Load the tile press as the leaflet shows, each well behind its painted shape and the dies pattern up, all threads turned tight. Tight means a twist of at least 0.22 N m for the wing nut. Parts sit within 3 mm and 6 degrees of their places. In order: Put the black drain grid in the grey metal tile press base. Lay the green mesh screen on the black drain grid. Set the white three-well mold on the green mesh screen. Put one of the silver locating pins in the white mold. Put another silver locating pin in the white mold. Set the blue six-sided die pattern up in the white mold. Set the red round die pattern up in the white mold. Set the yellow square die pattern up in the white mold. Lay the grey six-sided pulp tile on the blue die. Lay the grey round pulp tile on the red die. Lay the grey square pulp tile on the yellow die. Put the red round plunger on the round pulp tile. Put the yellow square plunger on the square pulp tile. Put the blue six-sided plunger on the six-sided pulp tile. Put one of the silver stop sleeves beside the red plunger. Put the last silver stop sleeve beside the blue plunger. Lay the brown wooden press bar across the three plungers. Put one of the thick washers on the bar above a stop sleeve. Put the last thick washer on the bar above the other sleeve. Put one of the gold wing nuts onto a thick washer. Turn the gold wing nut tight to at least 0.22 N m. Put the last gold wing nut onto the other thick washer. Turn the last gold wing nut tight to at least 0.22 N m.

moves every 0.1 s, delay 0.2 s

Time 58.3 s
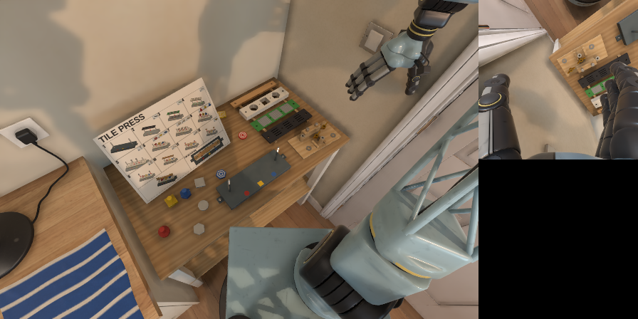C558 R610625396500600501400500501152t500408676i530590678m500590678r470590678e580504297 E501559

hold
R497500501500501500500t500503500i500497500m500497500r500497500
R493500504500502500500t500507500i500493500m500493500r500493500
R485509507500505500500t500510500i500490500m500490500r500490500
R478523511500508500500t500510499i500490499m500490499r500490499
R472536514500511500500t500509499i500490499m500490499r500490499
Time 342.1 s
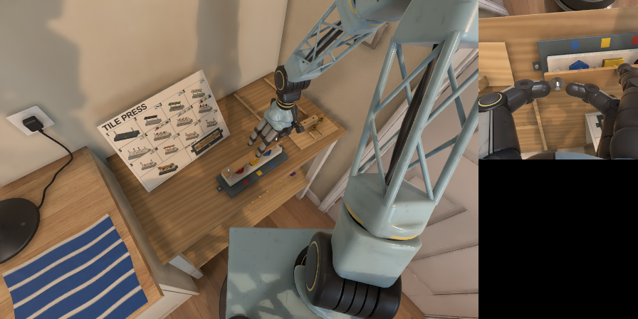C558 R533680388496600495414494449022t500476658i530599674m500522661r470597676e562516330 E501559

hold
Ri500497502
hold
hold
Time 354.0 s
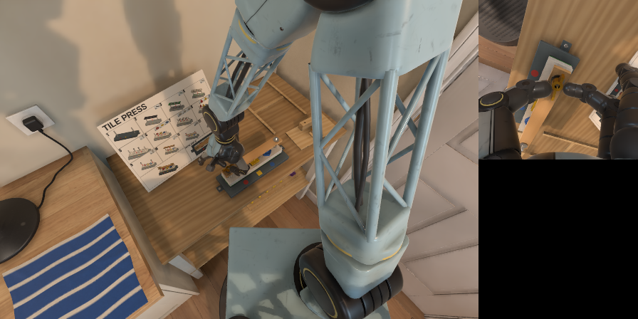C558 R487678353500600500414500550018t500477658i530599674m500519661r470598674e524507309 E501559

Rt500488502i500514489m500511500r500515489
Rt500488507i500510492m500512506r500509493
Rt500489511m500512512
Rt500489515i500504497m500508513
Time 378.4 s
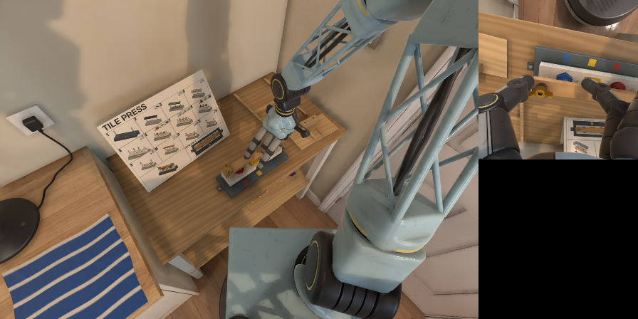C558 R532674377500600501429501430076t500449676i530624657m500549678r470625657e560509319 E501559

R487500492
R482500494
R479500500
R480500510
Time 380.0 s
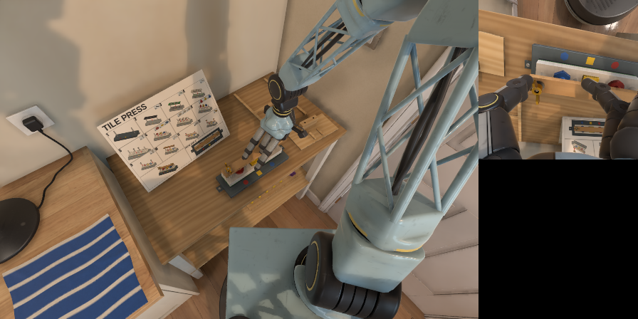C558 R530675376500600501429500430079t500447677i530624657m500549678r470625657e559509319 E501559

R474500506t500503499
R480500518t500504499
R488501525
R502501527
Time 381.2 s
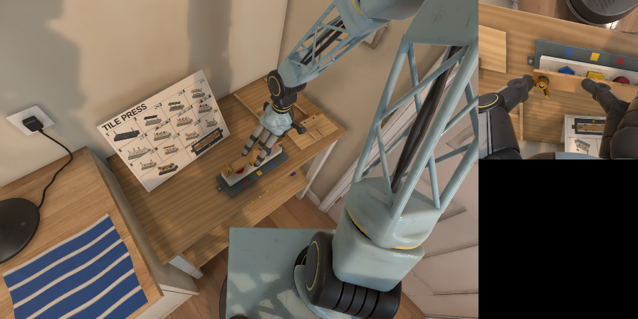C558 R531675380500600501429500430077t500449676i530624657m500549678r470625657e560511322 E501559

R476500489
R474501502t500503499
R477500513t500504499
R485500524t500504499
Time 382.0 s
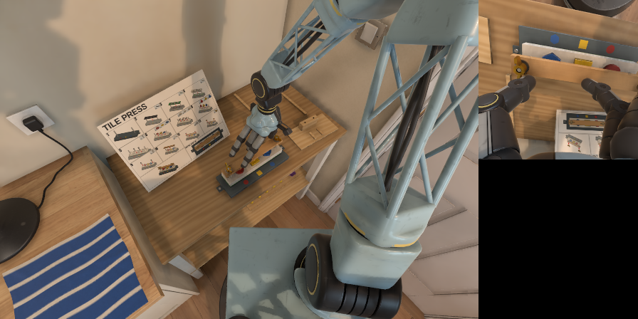C558 R519675381500600500428500430074t500452675i530624657m500549678r470625657e554511323 E501559

R526501495t500497501
R520500482t500496501
R511500475
R498500474t500498500
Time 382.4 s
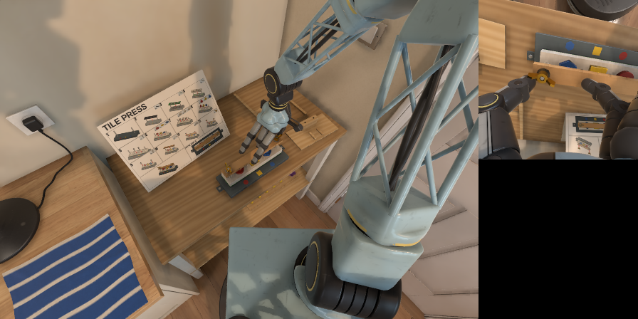C558 R529675383500600500429500430075t500450676i530624657m500549678r470625657e559512324 E501559

R487500477
R478500486t500501500
R474500496
R476500511t500504500
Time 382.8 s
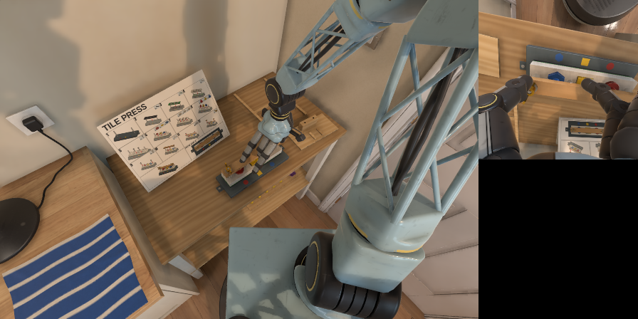C558 R528675374500600501429501430080t500446676i530624657m500549678r470625657e558509319 E501559

R481500521
R493501527t500503500
R505501527
R518500520
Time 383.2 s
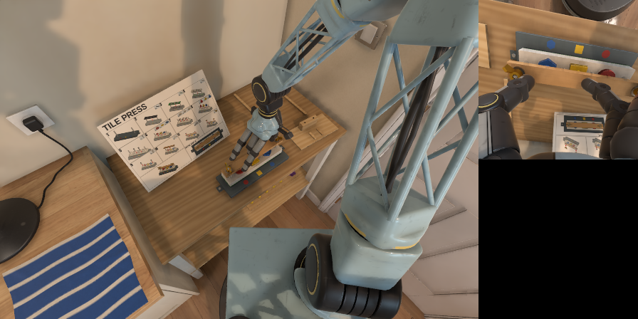C558 R519675378500600500428501430075t500450676i530624657m500549678r470625657e554510322 E501559

R525500511t500498500
R527500498t500497500e509497494
R524500487
R514500477t500497500
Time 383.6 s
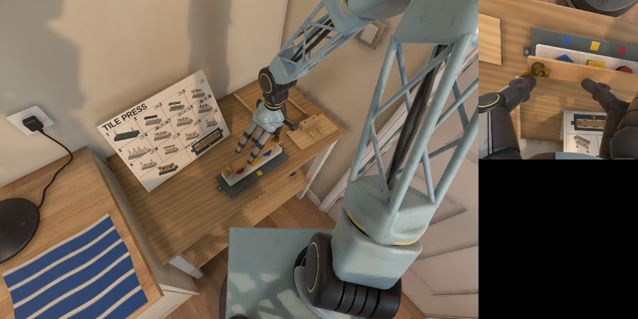C558 R526675385500600500429500430074t500452676i530624657m500549678r470625657e558512325 E501559

R504500472t500498500
R491500474
R480500480
R474500492
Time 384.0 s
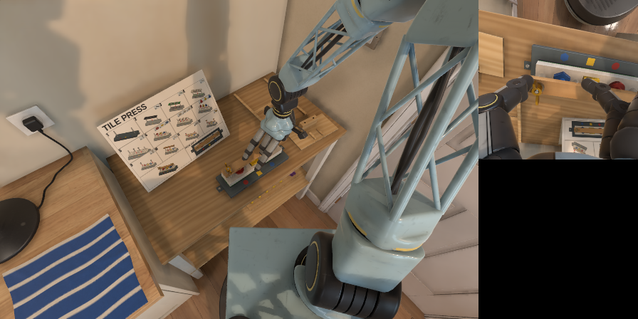C558 R530676376500600501429500430078t500447676i530624657m500549678r470625657e559510320 E501559

R475500502t500502500
R484500505t500503500
hold
R498500501t500504499
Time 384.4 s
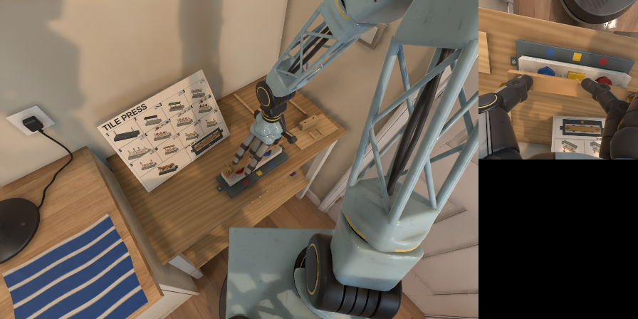C558 R521676373500600500428501430079t500447676i530624657m500549678r470625657e554509320 E501559

hold
hold
R496500509t500502500
R492500517
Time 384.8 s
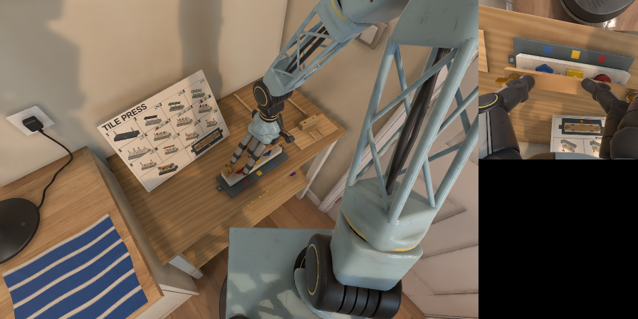C558 R520676373500600500428500430076t500450675i530624657m500549678r470625657e553509320 E501559

R493500521
R497500521t500499501
R502500519t500495501
R505501516t500490501
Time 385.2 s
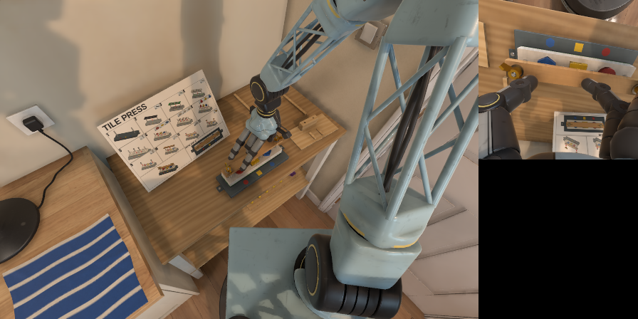C558 R518676378500600500428500431069t500456675i530624657m500549678r470625657e553511323 E501559

R507501510t500485501
Rt500481501
R507501503t500479501
Rt500476501
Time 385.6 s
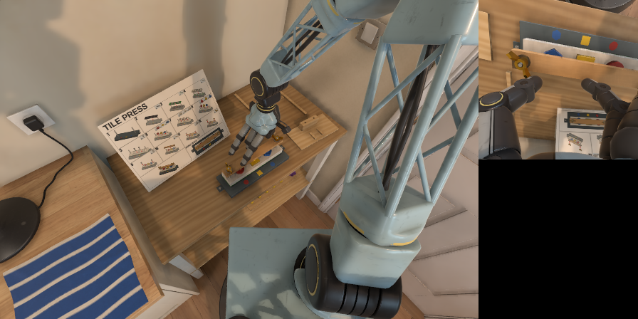C558 R519675382500600501429501430064t500462675i530624657m500549678r470625657e554512325 E501559

Rt500475501
R508501502t500474501
R510502503500502500500t500472500
R510502503t500478499
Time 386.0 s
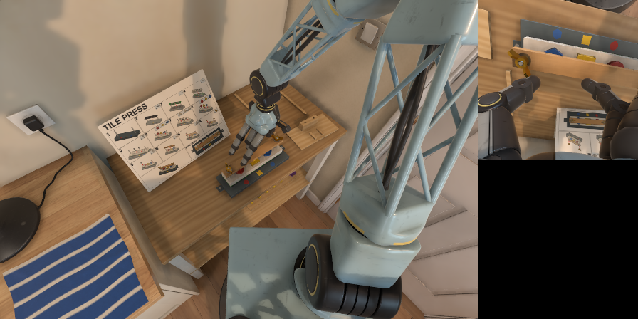C558 R519675383500600501430501429074t500452676i530624657m500549678r470625657e554512325 E501559

R505500503t500502500
R504499503t500513500
R505500502t500515501
R505500502
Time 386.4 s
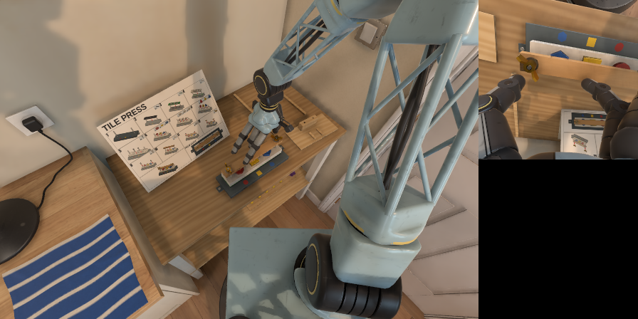C558 R521676384500600501428501430090t500436675i530624657m500549678r470625657e555512325 E501559

R504500502t500505500
R505500502t500503500
R506500501
R506500500
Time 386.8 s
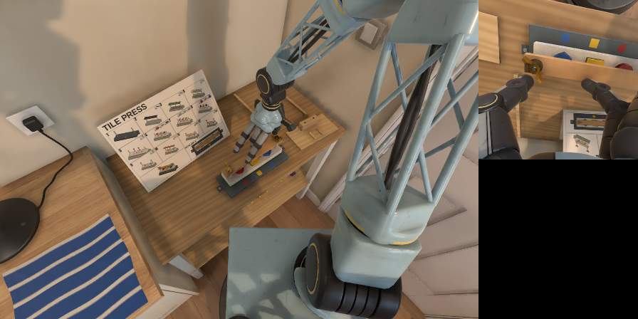C558 R523676385500600501428501430078t500448676i530624657m500549678r470625657e556512326 E501559

R506500500
R506500500
R505500499
R505500498
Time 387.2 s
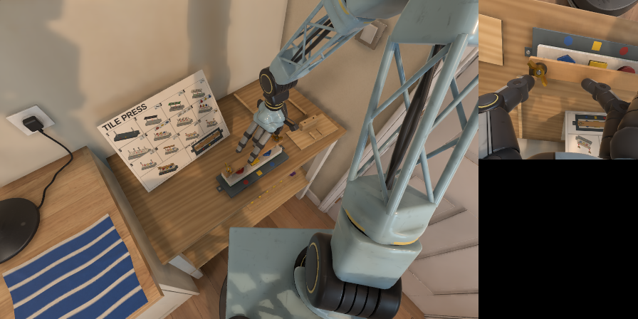C558 R525676385500600501428501430077t500449676i530624657m500549678r470625657e557512325 E501559

R505500498
R505500498
R505499498
R504499497
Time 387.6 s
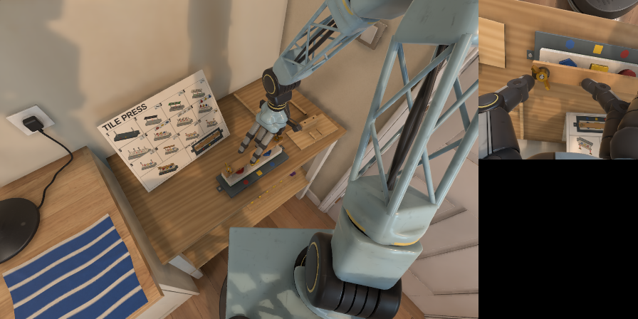C558 R528676384500600501428501430077t500449676i530624657m500549678r470625657e558512325 E501559

R504500497
R504500496
R504500496
R503499495
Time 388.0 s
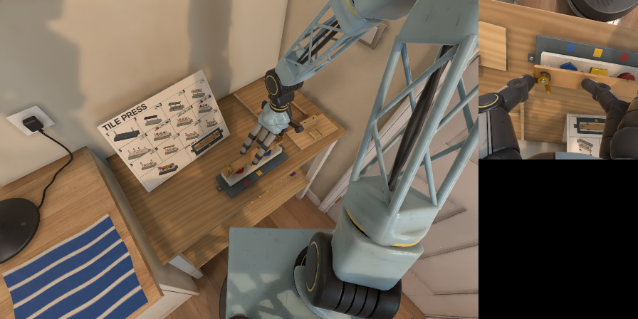C558 R529676383500600501428501430077t500449676i530624657m500549678r470625657e559512324 E501559

R502500495
R502500495
R502500495
R502500495
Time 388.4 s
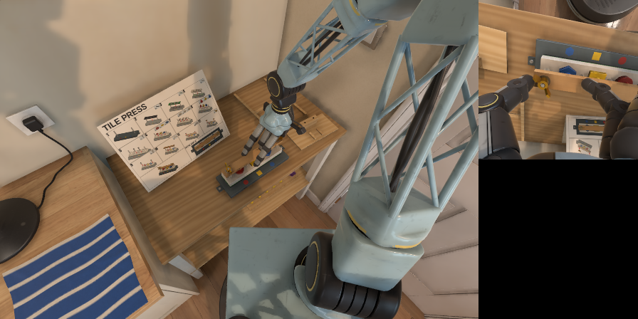C558 R530676381500600501428501430077t500449676i530624657m500549678r470625657e559511322 E501559

R501500495
R501500494
R501500493
R500500500500500500500t500503500
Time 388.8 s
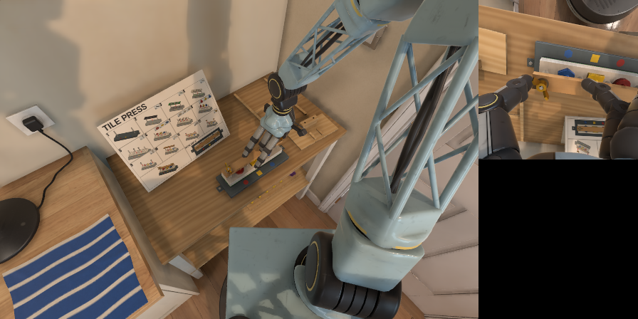C558 R531676380500600501429501430078t500447676i530624657m500549678r470625657e559510321 E501559

R501500501t500505499
Rt500506499
Rt500505499
Rt500505500
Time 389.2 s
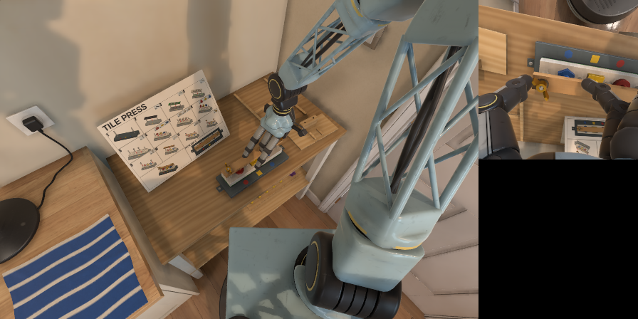C558 R531676380500600501429501430078t500447676i530624657m500549678r470625657e559510321 E501559

hold
Rt500506500
R501500500499501500500
R501500502
R499500502t500506500
R497500501
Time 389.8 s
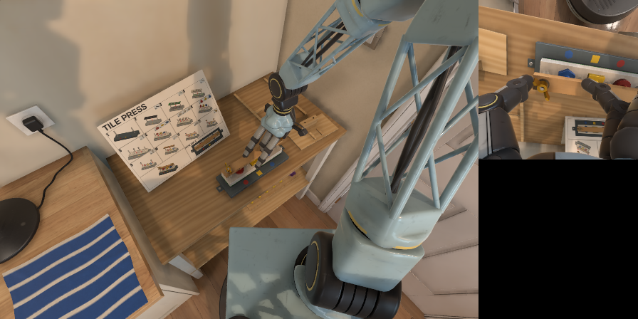C558 R531676380500600501428501430077t500449676i530624657m500549678r470625657e560510322 E501559

R496500499
R497500497t500504500
R498500495
R498500494
